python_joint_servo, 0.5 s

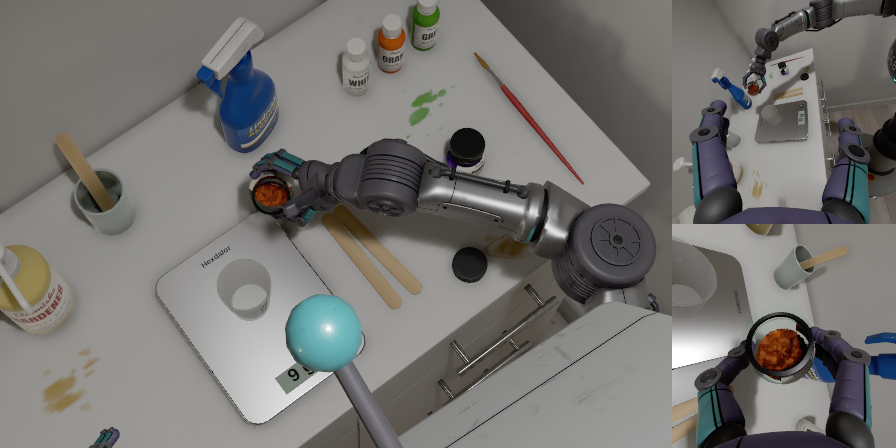R joints 88 38 100 79 -95 -46 38, 513 -101 142, 61 50 -62, 76 -13 64, 42, tips 0 -29 96, 8 23 97, -8 25 97. L joints 149 76 61 107 -23 -62 17, 292 170 318, 23 -89 -39, -90 -4 -43, 83, tips 0 50 96, 8 -49 97, -8 -49 97. Torso joints 304. Camera 99 83 1211, 30 -19 -94, -60 -80 -2
right.servo_j([1.528, 0.658, 1.737, 1.377, -1.663, -0.794, 0.655])
right.gripper.move(0.042)
right.move_thumb(0.000, -0.029, 0.096)
right.move_index(0.008, 0.023, 0.097)
right.move_middle(-0.008, 0.025, 0.097)
left.servo_j([2.602, 1.320, 1.068, 1.874, -0.394, -1.087, 0.294])
left.gripper.move(0.083)
left.move_thumb(0.000, 0.050, 0.096)
left.move_index(0.008, -0.049, 0.097)
left.move_middle(-0.008, -0.049, 0.097)
torso.move(0.304)

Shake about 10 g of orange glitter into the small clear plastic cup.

right.servo_j([1.527, 0.532, 1.737, 1.291, -1.516, -0.795, 0.042])
right.gripper.move(0.027)
right.move_thumb(0.000, -0.013, 0.094)
right.move_index(0.008, 0.012, 0.095)
right.move_middle(-0.008, 0.012, 0.095)
